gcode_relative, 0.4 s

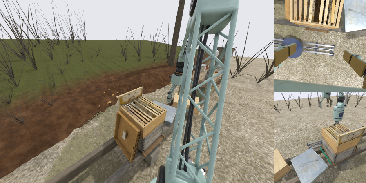R 386 -607 1246, 0 0 -100, 0 -100 0, 176. Base. Camera 49 151 1736, 67 -57 -48, -65 -76 0

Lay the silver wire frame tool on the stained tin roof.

G91 G1 X14.2 Y6.0 Z-6.8
